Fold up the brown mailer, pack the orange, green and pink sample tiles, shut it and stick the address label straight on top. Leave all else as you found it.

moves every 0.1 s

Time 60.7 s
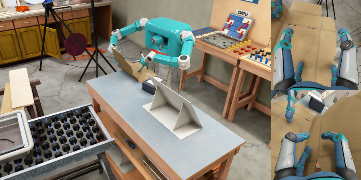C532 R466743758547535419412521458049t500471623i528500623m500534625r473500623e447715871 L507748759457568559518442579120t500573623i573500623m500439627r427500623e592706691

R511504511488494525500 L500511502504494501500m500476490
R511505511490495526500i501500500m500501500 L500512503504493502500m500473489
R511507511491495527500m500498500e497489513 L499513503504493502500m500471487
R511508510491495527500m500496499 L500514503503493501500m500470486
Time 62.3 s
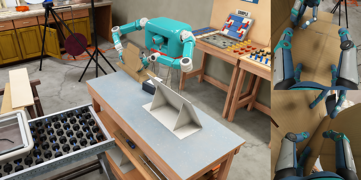C532 R473748766533542415430451448046t500470623i530500623m500529623r471500623e446711880 L505748760437561548509444582125t500573623i573500623m500435623r427500623e597712692

R498501501501501499500
R499499504502506493500 Lm500475489
R500497508504511487500 Lm500474490r500500501
R500495510504513484500m500494498 Lm500473490
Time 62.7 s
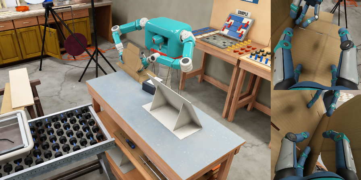C532 R473747768529541414419462455045t500470623i530500623m500528623r471500623e446709882 L505749760437561549509443582125t500573623i573500623m500435621r427500623e597712692

R501496511504513485500 Lm500471489
R503500510501507498500
R505505508498500512500m500495498 Lm500470487
R505506505497497516500 Lm500469486r499500499
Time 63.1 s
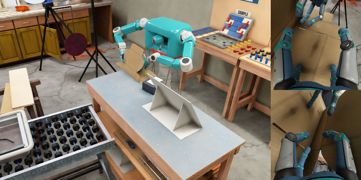C532 R475748772522541412418460460045t500470623i530500623m500529623r471500623e449715888 L505748760437561549509443582126t500573623i573500623m500434623r428500624e597712692

R504505504498497513500
R501503502499499507500 Lm500470485
Lm500471485r498500499
Rm500495499
